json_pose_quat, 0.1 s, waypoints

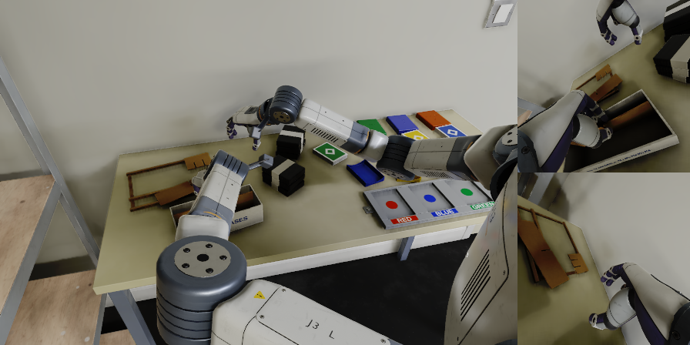R 701 -352 107, 23 -19 -95, 97 -7 25, 65, tips 15 7 124, 23 87 126, 6 87 125, -10 40 66, -22 39 59. L 654 -139 63, 8 -4 -100, -83 55 -9, 4, tips 15 -33 124, 15 -61 125, 6 -44 74, -10 -41 66, -21 -39 59. Base. Camera 241 364 671, 39 -67 -63, -88 -48 -3
{"right": {"position": [0.701, -0.352, 0.107], "rotation": [0.150, 0.732, 0.664, 0.021], "gripper": 0.065, "thumb": [0.015, 0.007, 0.124], "index": [0.023, 0.087, 0.126], "middle": [0.006, 0.087, 0.125], "ring": [-0.010, 0.040, 0.066], "little": [-0.022, 0.039, 0.059]}, "left": {"position": [0.654, -0.139, 0.063], "rotation": [0.024, -0.474, 0.879, -0.038], "gripper": 0.004, "thumb": [0.015, -0.033, 0.124], "index": [0.015, -0.061, 0.125], "middle": [0.006, -0.044, 0.074], "ring": [-0.010, -0.041, 0.066], "little": [-0.021, -0.039, 0.059]}, "base": [0.000, 0.000, 0.000]}

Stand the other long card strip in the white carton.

{"right": {"position": [0.725, -0.317, 0.096], "rotation": [0.090, 0.792, 0.604, 0.014], "index": [0.024, 0.086, 0.126], "middle": [0.006, 0.086, 0.125], "ring": [-0.010, 0.040, 0.067], "little": [-0.021, 0.039, 0.059]}, "left": {"position": [0.654, -0.138, 0.087], "rotation": [0.023, -0.474, 0.879, -0.034], "gripper": 0.007, "thumb": [0.015, -0.031, 0.124], "index": [0.015, -0.062, 0.126], "ring": [-0.011, -0.041, 0.066], "little": [-0.022, -0.040, 0.059]}}
